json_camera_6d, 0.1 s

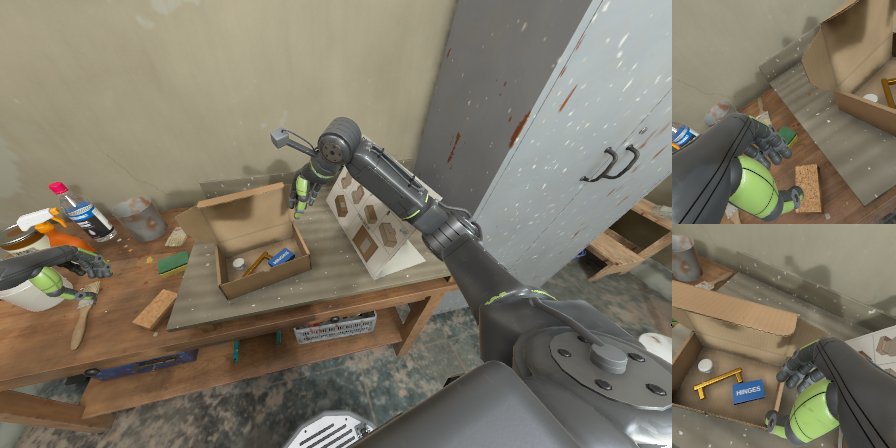R -101 -38 562, -32 85 42, -30 -51 81, 34, tips 15 22 124, 21 71 125, 4 72 125, -12 72 122, -28 74 109. L -498 123 464, 18 65 73, 8 73 -67, 34, tips 15 -22 124, 21 -71 126, 4 -71 125, -13 -72 121, -28 -74 110. Base. Head -24 43. Camera 661, 0 -73 -68
{"right": {"position": [-0.101, -0.038, 0.562], "rotation": [-0.897, -0.132, -0.421, -0.303, -0.509, 0.806], "gripper": 0.034, "thumb": [0.015, 0.022, 0.124], "index": [0.021, 0.071, 0.125], "middle": [0.004, 0.072, 0.125], "ring": [-0.012, 0.072, 0.122], "little": [-0.028, 0.074, 0.109]}, "left": {"position": [-0.498, 0.123, 0.464], "rotation": [0.980, -0.182, -0.083, 0.080, 0.734, -0.674], "gripper": 0.034, "thumb": [0.015, -0.022, 0.124], "index": [0.021, -0.071, 0.126], "middle": [0.004, -0.071, 0.125], "ring": [-0.013, -0.072, 0.121], "little": [-0.028, -0.074, 0.110]}, "base": [0.000, 0.000, 0.000], "head": [-0.419, 0.749]}

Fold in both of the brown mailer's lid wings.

{"right": {"position": [-0.083, -0.082, 0.582], "rotation": [-0.853, -0.147, -0.501, -0.372, -0.503, 0.780], "gripper": 0.034, "thumb": [0.015, 0.022, 0.124], "index": [0.021, 0.072, 0.125], "middle": [0.004, 0.072, 0.125], "ring": [-0.012, 0.072, 0.122], "little": [-0.028, 0.073, 0.109]}, "left": {"position": [-0.484, 0.082, 0.491], "rotation": [0.948, -0.289, -0.131, 0.124, 0.717, -0.686], "gripper": 0.033, "thumb": [0.015, -0.022, 0.124], "index": [0.021, -0.072, 0.126], "middle": [0.004, -0.071, 0.126], "ring": [-0.013, -0.071, 0.121], "little": [-0.028, -0.073, 0.109]}, "base": [0.000, 0.000, 0.000], "head": [-0.419, 0.749]}
